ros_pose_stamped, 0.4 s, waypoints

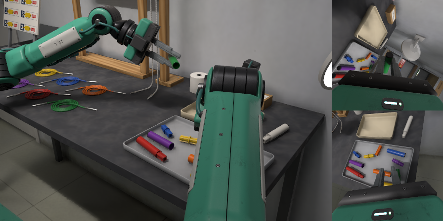R 558 -435 88, 54 30 -78, 35 -93 -11, 20. L 702 -194 174, 36 -82 -45, 36 -33 87, 18. Camera 52 -691 435, 70 56 -45, 62 -78 -1
right_pose: {position: {x: 0.5580, y: -0.4354, z: 0.0880}, orientation: {x: -0.932, y: -0.153, z: -0.310, w: 0.111}}
right_gripper: {position: 0.0200}
left_pose: {position: {x: 0.7019, y: -0.1944, z: 0.1743}, orientation: {x: 0.813, y: 0.257, z: 0.056, w: 0.520}}
left_gripper: {position: 0.0180}

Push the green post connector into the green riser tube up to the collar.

right_pose: {position: {x: 0.5402, y: -0.4651, z: 0.0535}, orientation: {x: -0.942, y: -0.132, z: -0.306, w: 0.049}}
left_pose: {position: {x: 0.7016, y: -0.1936, z: 0.1748}, orientation: {x: 0.813, y: 0.257, z: 0.057, w: 0.520}}
left_gripper: {position: 0.0000}
